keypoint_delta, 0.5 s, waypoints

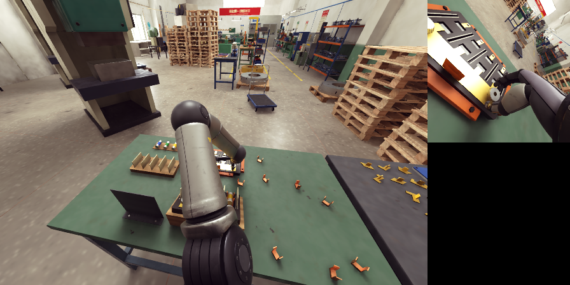R 104 564 524, 1 100 0, 20 0 98, 35, tips 13 16 104, 20 64 106, 5 63 105, -8 34 55. Base. Head -80 38. Camera 1457, 0 62 79, 100 0 0

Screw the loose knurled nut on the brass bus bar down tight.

R500500499555501525441501478t500500500i500500500m500500500r500500500 B500500500
